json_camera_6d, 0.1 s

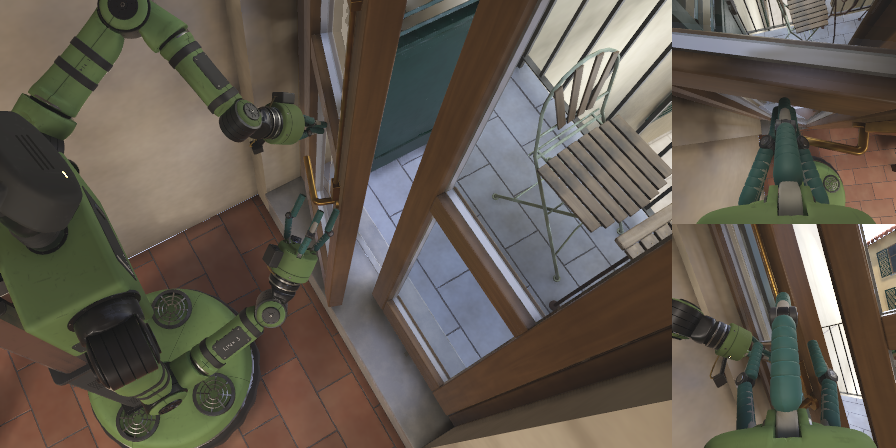R -34 -29 1241, 42 -88 -23, 81 48 -34, 71. L -35 -211 1384, 63 -7 77, 65 60 -47, 4. Camera 2384, 4 -36 -93
{"right": {"position": [-0.034, -0.029, 1.241], "rotation": [-0.406, 0.048, -0.913, 0.810, 0.482, -0.335], "gripper": 0.071}, "left": {"position": [-0.035, -0.211, 1.384], "rotation": [0.427, -0.798, -0.426, 0.646, 0.599, -0.474], "gripper": 0.004}}

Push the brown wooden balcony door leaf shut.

{"right": {"position": [-0.020, -0.047, 1.292], "rotation": [-0.164, 0.038, -0.986, 0.831, 0.544, -0.118], "gripper": 0.071}, "left": {"position": [0.010, -0.220, 1.390], "rotation": [0.449, -0.774, -0.447, 0.603, 0.631, -0.488], "gripper": 0.007}}
